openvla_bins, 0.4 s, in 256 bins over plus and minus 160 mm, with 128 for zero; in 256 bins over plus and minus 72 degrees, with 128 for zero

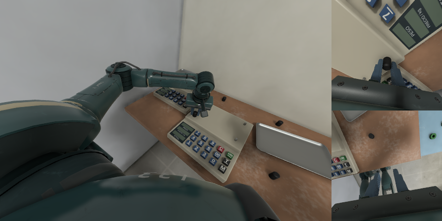R 373 194 206, 0 71 70, 72 49 -50, 34. L 152 12 570, 6 53 84, -97 -16 18, 21. Base. Camera 495, 0 -72 -70

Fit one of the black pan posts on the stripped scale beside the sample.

128 128 128 128 128 128 78 128 127 127 128 128 128 78 128 128 128
